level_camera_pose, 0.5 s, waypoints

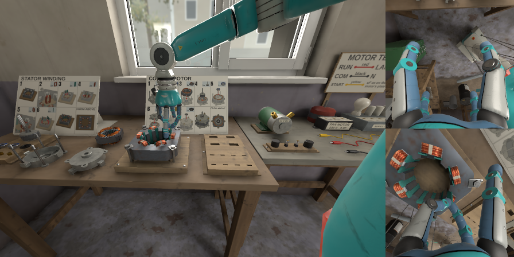R -80 194 421, 0 100 0, 100 0 -3, 0, tips 0 -5 122, 84 0 118, 0 5 122, -75 0 122. L -382 -129 88, 0 100 0, 75 0 66, 126, tips 0 73 123, 73 0 123, 0 -73 123, -73 0 123. Head -41 26. Camera 290, 0 44 90, 100 0 0
R480548355500600500600500497000t500500500i500500500m500500500r500500500 L405468272500600500575500566126t500500500i500500500m500500500r500500500 E500500

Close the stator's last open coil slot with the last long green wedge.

R480553355499600500600501497000t500524481i501500500m500467467 L404468272500600500575500566126
